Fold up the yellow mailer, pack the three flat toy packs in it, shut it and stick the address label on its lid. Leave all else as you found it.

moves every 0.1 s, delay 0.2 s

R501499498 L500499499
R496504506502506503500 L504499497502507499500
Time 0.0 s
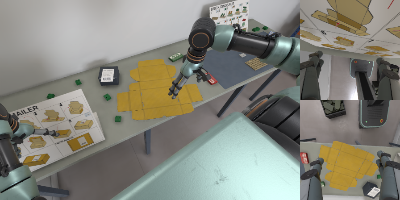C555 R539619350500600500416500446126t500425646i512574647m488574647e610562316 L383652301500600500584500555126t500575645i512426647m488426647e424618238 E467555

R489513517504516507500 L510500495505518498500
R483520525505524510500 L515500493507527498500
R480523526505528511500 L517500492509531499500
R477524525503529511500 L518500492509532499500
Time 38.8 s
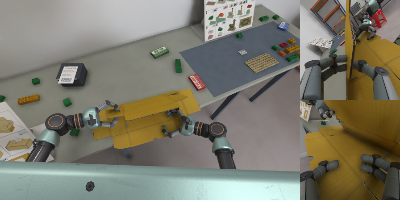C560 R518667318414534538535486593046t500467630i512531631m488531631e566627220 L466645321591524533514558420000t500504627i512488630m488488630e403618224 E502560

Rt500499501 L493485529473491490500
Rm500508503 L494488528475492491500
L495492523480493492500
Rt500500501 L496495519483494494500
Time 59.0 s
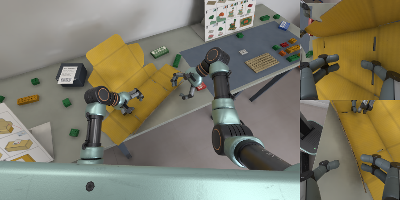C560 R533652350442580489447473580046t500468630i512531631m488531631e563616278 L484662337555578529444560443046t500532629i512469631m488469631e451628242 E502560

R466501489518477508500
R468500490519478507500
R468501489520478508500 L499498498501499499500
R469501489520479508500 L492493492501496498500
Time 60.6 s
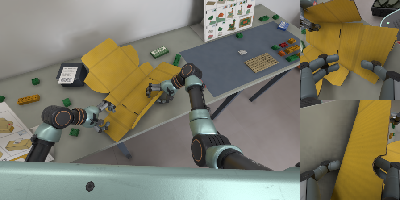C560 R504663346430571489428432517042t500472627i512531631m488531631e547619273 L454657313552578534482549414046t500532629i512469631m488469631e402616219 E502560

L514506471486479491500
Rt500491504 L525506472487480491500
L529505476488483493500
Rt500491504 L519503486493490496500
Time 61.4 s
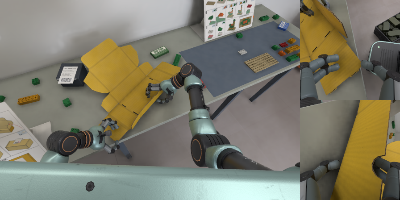C560 R503663346431571489428432517045t500469629i512531631m488531631e547619274 L465660298552578534520528406046t500532629i512469631m488469631e418615201 E502560

hold
Rt500491502
hold
Rt500492502 L500501503
L500502504
hold
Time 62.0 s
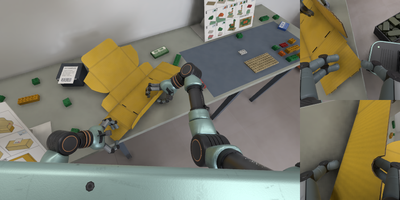C560 R503663346430571489428432517045t500469629i512531631m488531631e547619274 L464660298552578534520528406046t500532629i512469631m488469631e418615201 E502560

hold
Rt500493503
hold
R499510496
R502505493
R506502493496502503500t500494502
R511501494489506499500t500494502
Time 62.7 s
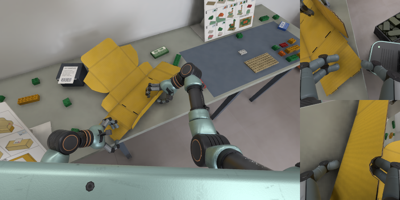C560 R503662345430571489428432517045t500469629i512531631m488531631e547619273 L464660299552578534520528406046t500532629i512469631m488469631e419616201 E502560

R516500499483510495500
R520497507480513493500 L501499498500500500500
R522495515479513492500t500498500
R523494521480512492500t500503499
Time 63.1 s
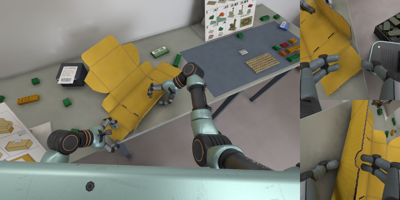C560 R508662344433572484428440534050t500464631i512531631m488531631e550617276 L465660298552578534520527406046t500532629i512469631m488469631e419616201 E502560

R523493524481511492500t500504498
R523494527484510493500
R518495521489507495500t500502499 L500499499
R511497510495504497500
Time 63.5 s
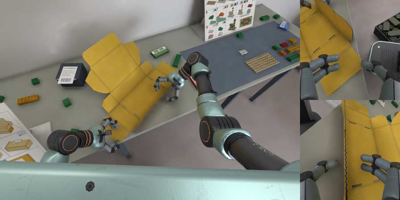C560 R518660355438573473431464563047t500467630i512531631m488531631e556606291 L464660298552578534520527406046t500532629i512469631m488469631e418615200 E502560

hold
R500500498
hold
hold
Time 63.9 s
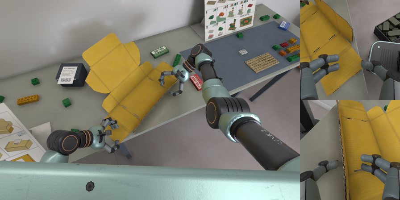C560 R521659357438574472432469567046t500468629i512531631m488531631e558601296 L464660298552578534520527406046t500532629i512469631m488469631e418615200 E502560

hold
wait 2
R501498497
hold
hold
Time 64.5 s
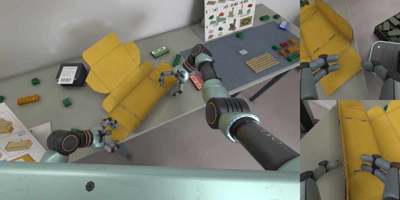C560 R521659357439574472432469566046t500468629i512531631m488531631e558602295 L464660298552578534520527406046t500532629i512469631m488469631e418615200 E502560

hold
R501501498501499501500t500504500i500495500m500495500 L500485500
R503503497502499502500 L499472501500501500500
R503504496503499503500t500506500i500495500m500495500 L493471509500504500500
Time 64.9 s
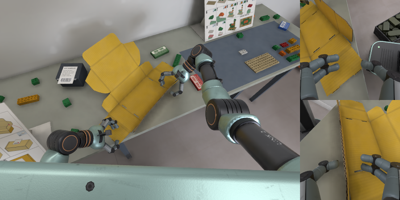C560 R521659357438574472432468566046t500468629i512531631m488531631e558602295 L464660298552579534520527406046t500532629i512469631m488469631e417615201 E502560

R503503497503499503500t500505500i500495500m500495500 L487478518500507500500
R502502498t500504500i500495500m500495500 L483481524500508500500
Rt500503500i500495500m500495500 L484483524500508500500
Rt500502500i500495500m500495500 L490489514
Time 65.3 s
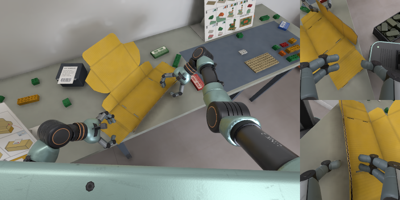C560 R522661356436572474432464564034t500474629i512524631m488525631e559604293 L461649303554579530514527405046t500532629i512469631m488469631e399612214 E502560

Rt500503500i500495500m500495500 L497495504
Rt500503500i500495500m500495500
Rt500504500i500495500m500495500
Rt500504500i500495500m500495500
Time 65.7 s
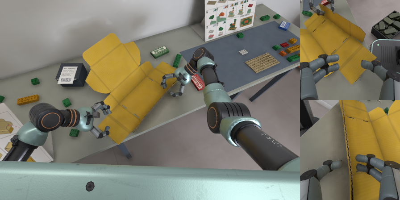C560 R522661356436572474432464564024t500477630i512518631m488518631e559604293 L457645308556579527509527404046t500532629i512469631m488469631e392610221 E502560

Rt500504500i500495500m500495500
Rt500504500i500495500m500495500
Rt500504500i500495500m500495500
Rt500504500i500495500m500495500
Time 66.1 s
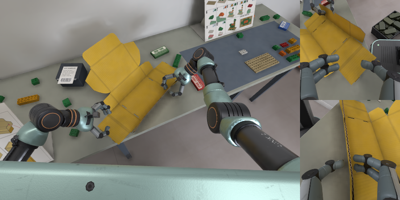C560 R522661356436572474432464564014t500482630i512512631m488513631e559604293 L457646308556579527509527404046t500532629i512469631m488469631e392610220 E502560

Rt500505500i500495500m500495500 L500499499500501500500
Rt500505500i500495500m500495500
Rt500505500m500495500
Rt500505500
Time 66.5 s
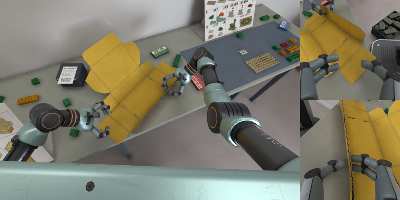C560 R522661356436572474432464564004t500486630i512507631m488508631e559604293 L457646308556579527508527404046t500532629i512469631m488469631e392610221 E502560

Rt500502498i500498499m500498499
Rt500506495i500494496m500495496
Rt500510491i500490493m500491493
Rt500511492m500491494 L501499498
Rt500512492i500490494m500490494 L501499497
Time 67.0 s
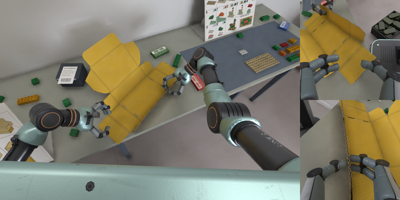C560 R522661356436572474432464564000t500489629i512505630m488506630e559604293 L457646308556579527508527404046t500532629i512469631m488469631e392610221 E502560

Rt500512493 L501499497
hold
Rm500491495
hold
